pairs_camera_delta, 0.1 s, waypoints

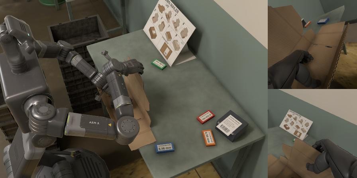R -11 -91 1585, 5 36 93, 83 -54 16, 42, tips 15 18 125, 22 76 125, 4 75 125, -12 76 122, -27 78 109. L -74 107 1758, 5 66 75, -97 -13 18, 74, tips 14 -1 124, 21 -89 125, 4 -90 124, -12 -91 122, -27 -91 108. Base. Camera 1415, -3 -65 -76

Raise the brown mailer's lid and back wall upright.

R: position x=+1 y=+1 z=+0 rotation rx=+0.1 ry=-0.2 rz=+0.0 grip=-1 thumb thumb_x=+0 thumb_y=+2 thumb_z=+0 index index_x=+0 index_y=+0 index_z=+0 middle middle_x=-1 middle_y=-1 middle_z=+0 ring ring_x=+0 ring_y=-2 ring_z=+0 little little_x=+0 little_y=+0 little_z=+0 | L: position x=-3 y=+5 z=+10 rotation rx=+0.6 ry=-0.5 rz=+0.1 grip=-3 thumb thumb_x=+1 thumb_y=-4 thumb_z=+0 index index_x=+0 index_y=+0 index_z=+0 middle middle_x=+0 middle_y=+0 middle_z=+1 ring ring_x=+0 ring_y=-1 ring_z=+0 little little_x=-1 little_y=-1 little_z=-1 | base forward=+0 left=+0 turn_left=+0.0
